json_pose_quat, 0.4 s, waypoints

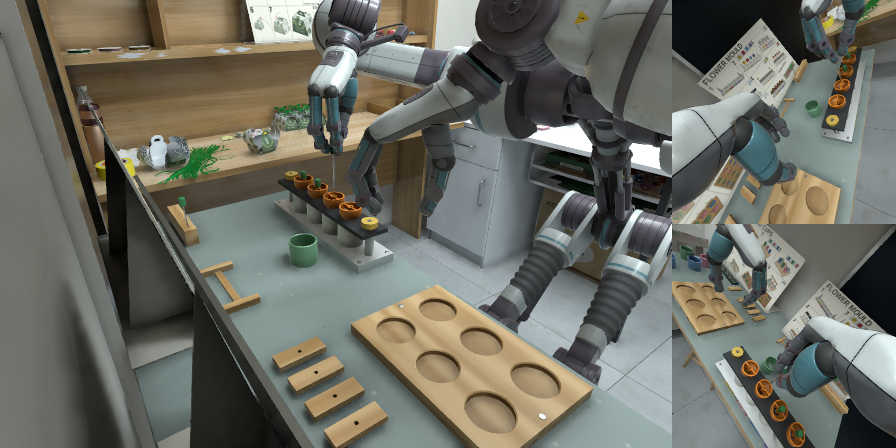R 557 -263 195, 4 4 -100, 92 38 5, 0, tips 22 47 152, 34 66 155, 9 69 154. L 624 -27 177, 1 -1 -100, -64 77 -1, 49, tips 21 -23 153, 34 -93 154, 9 -93 154. Camera 1020 336 408, -55 -71 -45, -79 62 -2
{"right": {"position": [0.557, -0.263, 0.195], "rotation": [0.008, 0.556, 0.831, 0.026], "gripper": 0.000, "thumb": [0.022, 0.047, 0.152], "index": [0.034, 0.066, 0.155], "middle": [0.009, 0.069, 0.154]}, "left": {"position": [0.624, -0.027, 0.177], "rotation": [0.003, -0.338, 0.941, -0.005], "gripper": 0.049, "thumb": [0.021, -0.023, 0.153], "index": [0.034, -0.093, 0.154], "middle": [0.009, -0.093, 0.154]}}

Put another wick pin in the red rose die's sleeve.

{"right": {"position": [0.558, -0.263, 0.185], "rotation": [0.009, 0.556, 0.831, 0.027], "thumb": [0.022, 0.055, 0.150], "index": [0.033, 0.063, 0.153], "middle": [0.009, 0.066, 0.153]}, "left": {"position": [0.625, -0.027, 0.176]}}
